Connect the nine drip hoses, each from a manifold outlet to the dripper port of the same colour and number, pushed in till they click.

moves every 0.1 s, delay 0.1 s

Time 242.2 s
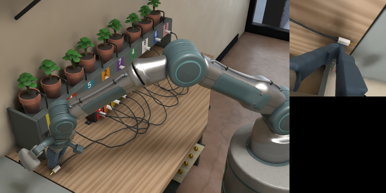C536 R424718454471594517449500414000e530621458

R503491499
R500492501
hold
hold
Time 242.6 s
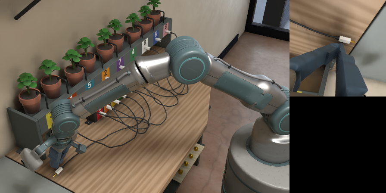C536 R426716453471594517449500414000e531619458

hold
R507493497500496500500
R513487493499490499500
R517483489497483498500
R518484489496477496524
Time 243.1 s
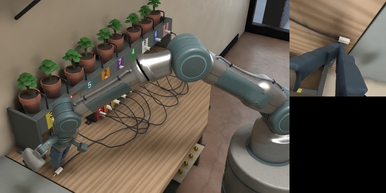C536 R428714451470594515454500411000e533616458

R516487490496473495500
R514489491496471495500
R512492492496471494500
R509492494497471494500
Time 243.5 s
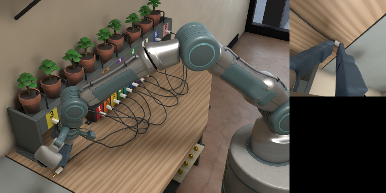C536 R434709448473596503482498402012e538609461

R506494496498471493500
R505495498499470493500
R502496500499470494500
R501496502499471494500
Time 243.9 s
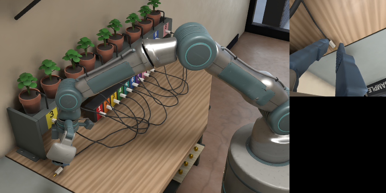C536 R437707445484598489527494404024e536611464

R499497503500471494500
R498498504501471493500
R496500505502470494500
R494502506503471494500
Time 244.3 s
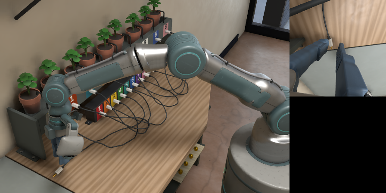C536 R436706446496599486559491420024e529620465

R494504507503472495500
R495507506503474495500
R498509505503480497500
R500510503502487498500
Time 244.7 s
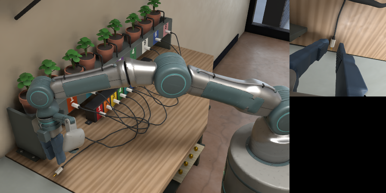C536 R433708449510599491587487452024e521637464

R502505502501493499500
R502502501
hold
hold
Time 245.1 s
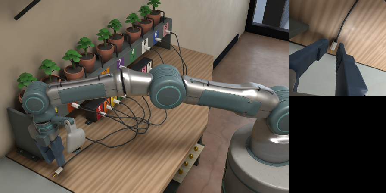C536 R432711449513599495592486464024e518644463

hold
hold
hold
R503498500
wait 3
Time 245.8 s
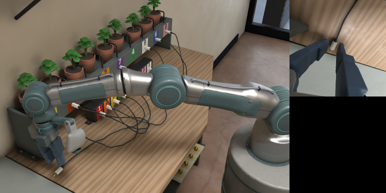C536 R432711449513599495592486463024e518644463

R503508501500507500496
R504516501500512500500
R505518501500510501500
R504513500500504501500
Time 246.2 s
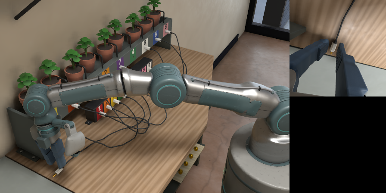C536 R433715449513599494589485456020e519643463

R504509500
R502508500
R502505500
R502504500
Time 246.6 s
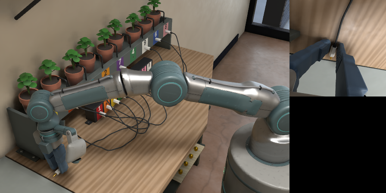C536 R434719449512599494587486453020e519641463

hold
R502501500
R502501500499500500480
hold
hold
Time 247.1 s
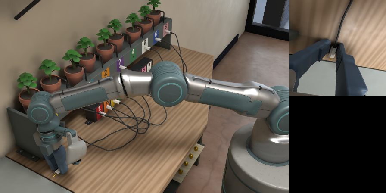C536 R434720449512599494587486453020e519642463

hold
hold
hold
hold
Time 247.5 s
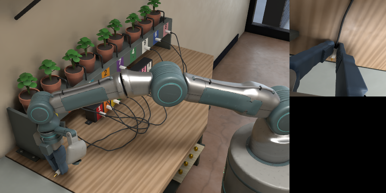C536 R434720449512599494587486453011e519642463

hold
R501498493
R501495487
R503493485
R508491488
R523486483
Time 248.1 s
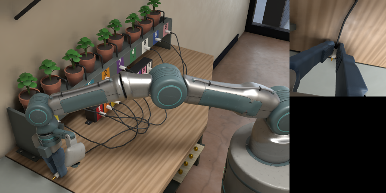C536 R434719445513599494587486453011e519642461

R540481477500501500500
R556478479500507500500
R564481488499514499500
R567485498498518498500
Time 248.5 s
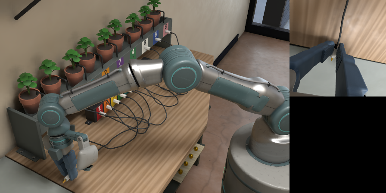C536 R447714437512599493586487450011e529622458

R568487505499520497500
R567489512499520497500
R566489517499520497500
R564489522498520497500
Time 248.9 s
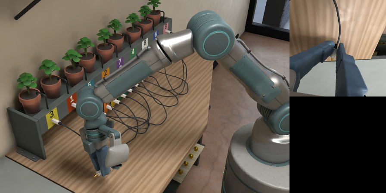C536 R473709438511599489569484430011e548599461

R562489526498520498500
R559490532499520498500
R557490537499520498500
R553490541499520498500
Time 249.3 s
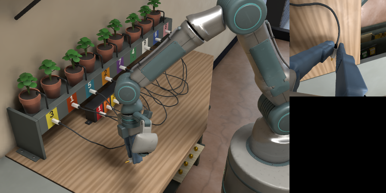C536 R498705448509598483547481414011e568585468

R550489545498519498500
R546489548499519498500
R543489551499519498500
R540489553499518499500
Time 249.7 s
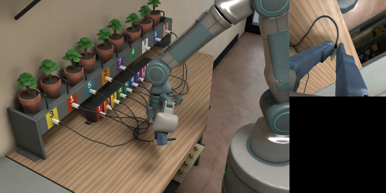C536 R518702465505597478522477405011e586577475

R537489556499518499500
R533489558499519499500
R529489560499519499500
R525488562499518499500
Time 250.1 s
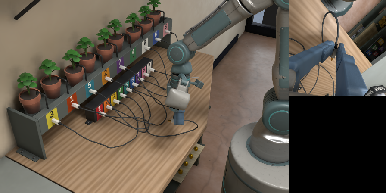C536 R531698484500597475500475403011e601574479

R521487564500518499500
R514486566500519499500
R508486567500519499500
R499487568499518500500
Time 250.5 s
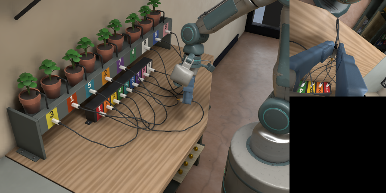C536 R541693512492596473472472408011e605574482

R491487567499516500500
R481488565500512500500
R473489563501507500500
R465491559501503500500
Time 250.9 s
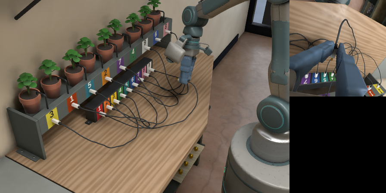C536 R538688538486595473452470417011e598576494

R460493555
R454496550
R451499546
R449502542
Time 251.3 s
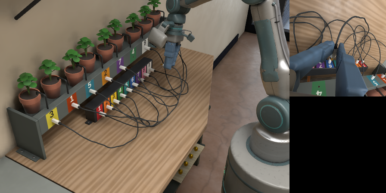C536 R523685560486596474450471419011e586584510

R450505537
R458507528
R469507519
R483504510
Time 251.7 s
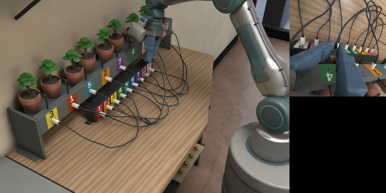C536 R504687575487596474450471418011e572597523

hold
hold
hold
hold
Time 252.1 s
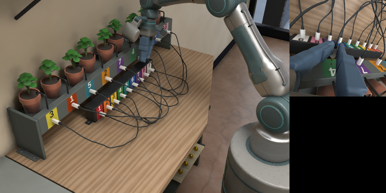C536 R500689578486596474450471418011e569600526

hold
R499499498
hold
R499499498
hold
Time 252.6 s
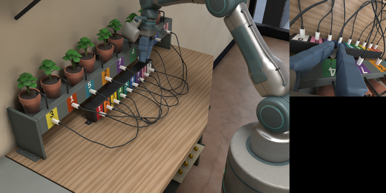C536 R499689578486596474450471418011e569600526

hold
R497498500
R494498502500499500500
R493498503
R494499503
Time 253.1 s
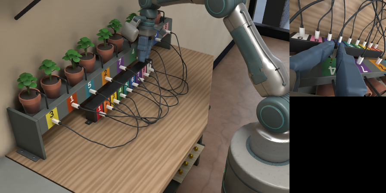C536 R498689578486596474450471418011e568601527

R494499503
R492498503
R491498504501500501500
R489498505
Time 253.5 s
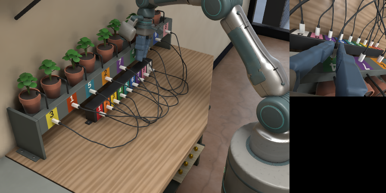C536 R496689580487596474451471418011e566604528

R488498506502500502500
R486498507502501503500
R487498507
R490498505
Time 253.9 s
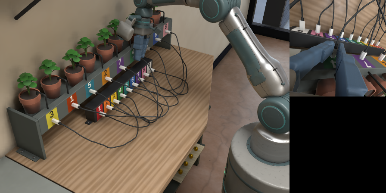C536 R493689581487596474451471418011e564607530

hold
hold
R495498502502500502500
R499498500501499501510
R500498499
